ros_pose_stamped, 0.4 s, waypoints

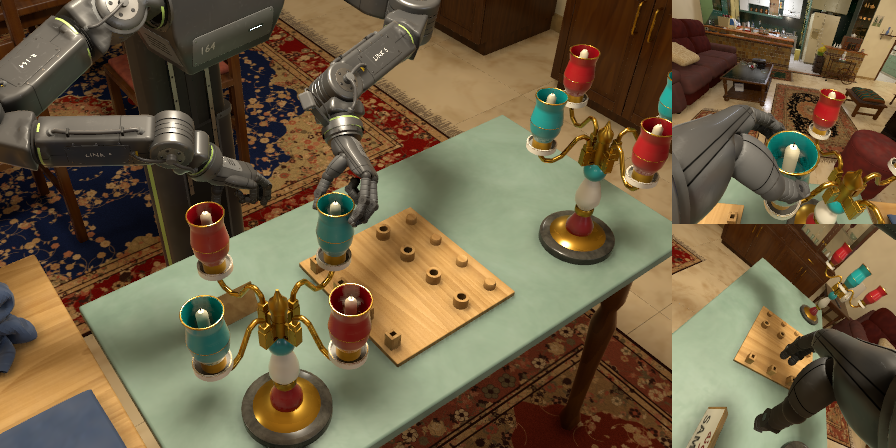R 363 -200 251, 0 0 -100, 34 94 0, 69, tips 12 -2 105, 20 79 106, 5 80 105, -8 33 56, -18 33 50. L 585 -180 359, 16 -74 -65, -98 -20 -1, 52, tips 13 -6 104, 20 -72 105, 5 -71 105, -8 -36 47, -18 -35 43. Base. Camera 1187 -771 1090, -53 52 -67, 70 71 -1
right_pose: {position: {x: 0.3631, y: -0.2001, z: 0.2513}, orientation: {x: -0.172, y: -0.985, z: -0.001, w: 0.001}}
right_gripper: {position: 0.0692}
right_thumb: {thumb_x: 0.0124, thumb_y: -0.0018, thumb_z: 0.1047}
right_index: {index_x: 0.0202, index_y: 0.0795, index_z: 0.1055}
right_middle: {middle_x: 0.0055, middle_y: 0.0804, middle_z: 0.1054}
right_ring: {ring_x: -0.0084, ring_y: 0.0333, ring_z: 0.0557}
right_little: {little_x: -0.0181, little_y: 0.0331, little_z: 0.0502}
left_pose: {position: {x: 0.5851, y: -0.1803, z: 0.3590}, orientation: {x: 0.702, y: -0.578, z: 0.325, w: 0.261}}
left_gripper: {position: 0.0523}
left_thumb: {thumb_x: 0.0128, thumb_y: -0.0064, thumb_z: 0.1044}
left_index: {index_x: 0.0201, index_y: -0.0719, index_z: 0.1052}
left_middle: {middle_x: 0.0054, middle_y: -0.0708, middle_z: 0.1052}
left_ring: {ring_x: -0.0081, ring_y: -0.0357, ring_z: 0.0468}
left_little: {little_x: -0.0183, little_y: -0.0350, little_z: 0.0431}
base: {forward: 0.0000, left: 0.0000, turn_left: 0.000}

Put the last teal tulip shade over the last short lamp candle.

right_pose: {position: {x: 0.3626, y: -0.1994, z: 0.2521}, orientation: {x: -0.176, y: -0.984, z: 0.001, w: 0.001}}
right_gripper: {position: 0.0693}
right_thumb: {thumb_x: 0.0127, thumb_y: -0.0023, thumb_z: 0.1046}
right_index: {index_x: 0.0202, index_y: 0.0796, index_z: 0.1055}
right_middle: {middle_x: 0.0054, middle_y: 0.0805, middle_z: 0.1054}
right_ring: {ring_x: -0.0085, ring_y: 0.0334, ring_z: 0.0539}
right_little: {little_x: -0.0179, little_y: 0.0331, little_z: 0.0503}
left_pose: {position: {x: 0.5799, y: -0.1627, z: 0.3947}, orientation: {x: 0.700, y: -0.575, z: 0.329, w: 0.266}}
left_gripper: {position: 0.0692}
left_thumb: {thumb_x: 0.0128, thumb_y: 0.0013, thumb_z: 0.1044}
left_index: {index_x: 0.0200, index_y: -0.0801, index_z: 0.1052}
left_middle: {middle_x: 0.0054, middle_y: -0.0801, middle_z: 0.1052}
left_ring: {ring_x: -0.0081, ring_y: -0.0336, ring_z: 0.0531}
left_little: {little_x: -0.0174, little_y: -0.0325, little_z: 0.0481}
base: {forward: 0.0001, left: 0.0000, turn_left: 0.001}
